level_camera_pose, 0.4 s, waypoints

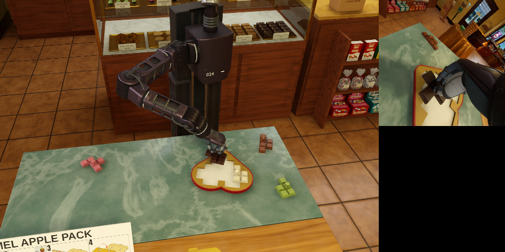R 102 932 970, 2 100 -1, 100 -2 3, 10, tips 13 27 104, 20 49 105, 6 50 105, -8 35 47, -18 35 43. Camera 1007, 0 64 77, 100 0 0
R526733492502600499600498503010t500500500i500500500m500500500r500500500l500500500

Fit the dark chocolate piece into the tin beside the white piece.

R534739492503600499598497518000t501510496i499495498m500494497l501499501
